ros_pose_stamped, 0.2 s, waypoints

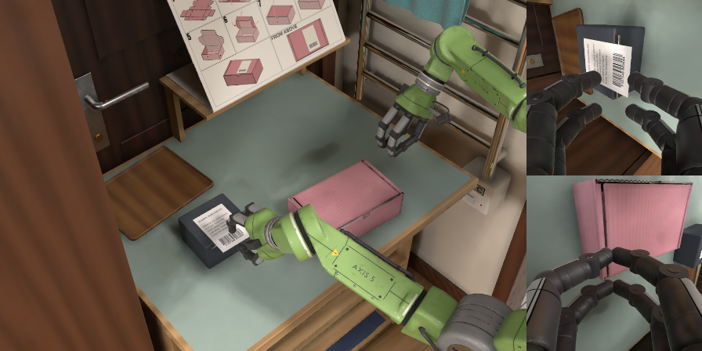R 618 -134 134, 9 58 -81, 12 80 59, 0, tips 18 -7 145, 18 4 146, -18 4 146, -18 -7 146. L 646 266 136, 72 -6 -69, -69 5 -73, 24, tips 18 20 146, 18 -20 147, -18 -20 147, -18 20 147. Base. Camera -29 774 1140, 54 -45 -71, -67 -74 -4
right_pose: {position: {x: 0.6182, y: -0.1342, z: 0.1344}, orientation: {x: 0.072, y: 0.948, z: 0.309, w: 0.024}}
right_gripper: {position: 0.0000}
right_thumb: {thumb_x: 0.0183, thumb_y: -0.0072, thumb_z: 0.1449}
right_index: {index_x: 0.0184, index_y: 0.0043, index_z: 0.1455}
right_middle: {middle_x: -0.0184, middle_y: 0.0041, middle_z: 0.1456}
right_ring: {ring_x: -0.0184, ring_y: -0.0071, ring_z: 0.1458}
left_pose: {position: {x: 0.6463, y: 0.2655, z: 0.1360}, orientation: {x: -0.624, y: 0.674, z: -0.290, w: 0.268}}
left_gripper: {position: 0.0242}
left_thumb: {thumb_x: 0.0184, thumb_y: 0.0199, thumb_z: 0.1462}
left_index: {index_x: 0.0184, index_y: -0.0203, index_z: 0.1469}
left_middle: {middle_x: -0.0184, middle_y: -0.0203, middle_z: 0.1468}
left_ring: {ring_x: -0.0184, ring_y: 0.0202, ring_z: 0.1465}
base: {forward: 0.0000, left: 0.0000, turn_left: 0.000}

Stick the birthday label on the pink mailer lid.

right_pose: {position: {x: 0.6181, y: -0.1341, z: 0.1344}, orientation: {x: 0.072, y: 0.948, z: 0.310, w: 0.024}}
right_thumb: {thumb_x: 0.0183, thumb_y: 0.0140, thumb_z: 0.1323}
right_index: {index_x: 0.0184, index_y: -0.0274, index_z: 0.1222}
right_middle: {middle_x: -0.0184, middle_y: -0.0287, middle_z: 0.1217}
right_ring: {ring_x: -0.0184, ring_y: 0.0258, ring_z: 0.1228}
left_pose: {position: {x: 0.6424, y: 0.2643, z: 0.1136}, orientation: {x: -0.595, y: 0.643, z: -0.354, w: 0.327}}
left_index: {index_x: 0.0184, index_y: -0.0207, index_z: 0.1470}
left_middle: {middle_x: -0.0184, middle_y: -0.0202, middle_z: 0.1469}
left_ring: {ring_x: -0.0184, ring_y: 0.0207, ring_z: 0.1465}
base: {forward: -0.0001, left: -0.0001, turn_left: 0.000}
